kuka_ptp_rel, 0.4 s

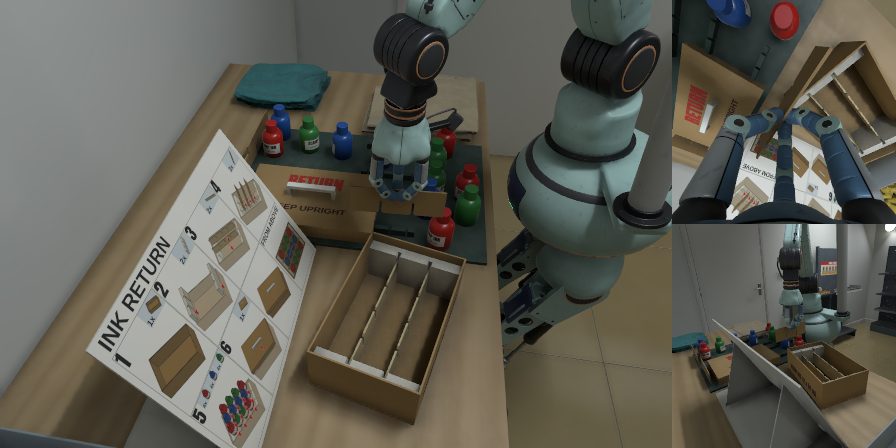R joints -41 16 113 -8 48 -45, 324 273 178, 0 -4 -100, -3 100 -4, 1, tips 0 -9 147, 6 5 146, -6 5 147. Torso joints 297. Base. Camera 304 931 732, 13 -71 -69, -98 -17 -1

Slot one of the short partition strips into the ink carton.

PTP_REL {A1 -9.48, A2 6.66, A3 -9.29, A4 -0.39, A5 3.56, A6 9.14}
GRIP(0.0)
